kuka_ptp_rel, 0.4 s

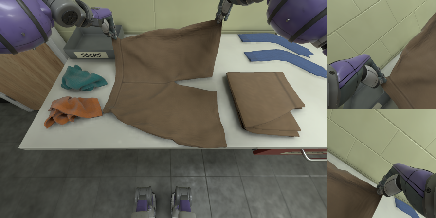R joints 105 41 -67 79 45 -57 40, 727 -220 998, 29 1 -96, 96 2 29, 0, tips 16 40 125, 22 52 126, 6 51 126, -13 47 122. L joints 114 49 -91 86 58 -39 37, 689 207 950, 26 -7 -96, -93 25 -27, 0, tips 12 -48 122, 21 -43 123, 2 -51 127, -13 -47 122. Torso joints 391. Base. Head 0 60. Camera 166 0 1253, 50 0 -87, 0 -100 0

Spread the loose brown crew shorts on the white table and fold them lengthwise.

R: PTP_REL {A1 3.18, A2 4.98, A3 0.03, A4 9.20, A5 5.83, A6 -6.92, A7 0.20}
R: GRIP(0.4)
L: PTP_REL {A1 3.82, A2 3.93, A3 -1.06, A4 6.87, A5 4.00, A6 -6.15, A7 0.03}
